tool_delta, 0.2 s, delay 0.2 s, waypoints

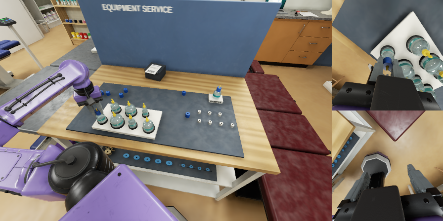R 456 357 -10, 0 100 0, 71 0 -71, 94. L -321 465 417, 0 100 0, 91 0 42, 23. Base. Head 41 48. Camera 569, 0 74 67, 100 0 0

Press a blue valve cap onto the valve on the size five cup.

R500501500 L499500502500500500477 B500500500
